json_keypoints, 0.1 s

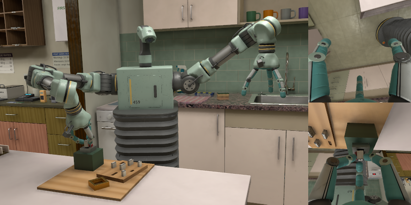R 441 -204 126, -48 12 -87, -63 -73 25, 15, tips 0 -17 146, 16 9 146, -10 5 143. L 396 494 290, 0 0 -100, 0 -100 0, 142, tips 0 82 147, 71 -41 147, -71 -41 147. Camera 1620 144 463, -98 -7 -16, -6 100 -3
{"right": {"points": [499.3, -217.5, 230.2, 452.4, -190.6, 121.6, 430.1, -216.6, 130.6], "thumb": [0.0, -17.2, 146.0], "index": [16.4, 9.3, 146.4], "middle": [-9.8, 5.4, 143.4]}, "left": {"points": [396.1, 494.3, 409.6, 396.0, 413.0, 289.8, 395.9, 575.1, 289.5], "thumb": [0.0, 82.0, 146.6], "index": [71.1, -41.0, 146.5], "middle": [-71.1, -41.0, 146.5]}}

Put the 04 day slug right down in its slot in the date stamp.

{"right": {"points": [499.0, -215.2, 227.1, 447.3, -196.4, 120.0, 433.9, -210.8, 125.9], "thumb": [0.0, -12.1, 144.0], "index": [11.6, 3.3, 143.4], "middle": [-9.5, 5.2, 143.2]}, "left": {"points": [396.2, 494.2, 409.6, 396.0, 412.9, 289.8, 396.0, 575.0, 289.5]}}
